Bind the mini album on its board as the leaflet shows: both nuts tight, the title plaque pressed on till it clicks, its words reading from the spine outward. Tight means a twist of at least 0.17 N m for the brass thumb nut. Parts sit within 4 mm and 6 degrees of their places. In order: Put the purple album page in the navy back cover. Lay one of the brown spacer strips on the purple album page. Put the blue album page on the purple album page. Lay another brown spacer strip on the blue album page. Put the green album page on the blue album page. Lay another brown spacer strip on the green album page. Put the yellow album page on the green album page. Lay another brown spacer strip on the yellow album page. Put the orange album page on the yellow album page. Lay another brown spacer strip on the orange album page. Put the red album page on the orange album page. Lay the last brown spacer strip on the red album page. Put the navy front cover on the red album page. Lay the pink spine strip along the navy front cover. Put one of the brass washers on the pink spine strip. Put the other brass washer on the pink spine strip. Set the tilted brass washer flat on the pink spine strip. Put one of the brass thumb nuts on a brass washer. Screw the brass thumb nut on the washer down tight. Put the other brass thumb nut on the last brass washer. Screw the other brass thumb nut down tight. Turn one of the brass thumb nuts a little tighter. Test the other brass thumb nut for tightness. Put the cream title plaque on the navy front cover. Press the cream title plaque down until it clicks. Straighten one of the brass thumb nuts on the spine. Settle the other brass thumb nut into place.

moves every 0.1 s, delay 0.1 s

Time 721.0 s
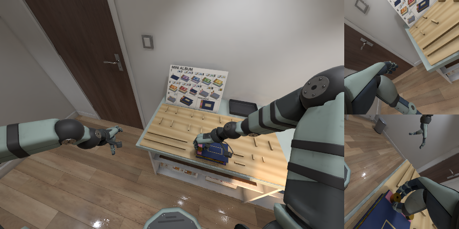C545 R538634324500600500405500530017t512524604i520554605m505551605r491536547e573525290 L435622326500600500507500400081t513525594i518396595m504395596r489395593e390542262

R502500498500547500500i499491497m500492496
R502500498500547500500t502515495
R501500499500542500500
R501501498499539499500
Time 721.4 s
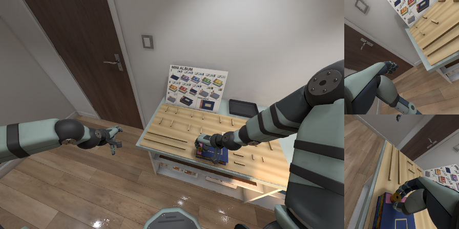C545 R539634324499600500441500581015t512525604i520554605m505551605r491536547e568520287 L435622326500600500507500400081t513525594i518396595m504395596r489395593e389542263

R501500498500537499500
R501501498500535500500e442500493
R502501498500536500500e457504495
R502501498500539500500e468507498
